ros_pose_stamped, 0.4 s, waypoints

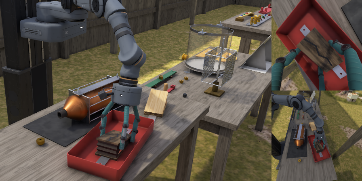R 613 -392 28, 2 -31 -95, -100 -5 -1, 110. Base. Camera 994 -1246 638, -33 85 -40, 92 39 6
pose: {position: {x: 0.6129, y: -0.3921, z: 0.0277}, orientation: {x: 0.714, y: -0.683, z: 0.115, w: 0.104}}
gripper: {position: 0.1101}
base: {forward: 0.0000, left: 0.0000, turn_left: 0.000}

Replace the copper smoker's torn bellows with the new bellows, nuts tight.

pose: {position: {x: 0.6121, y: -0.3914, z: 0.0267}, orientation: {x: 0.714, y: -0.684, z: 0.110, w: 0.100}}
gripper: {position: 0.1280}
base: {forward: 0.0000, left: 0.0001, turn_left: 0.000}
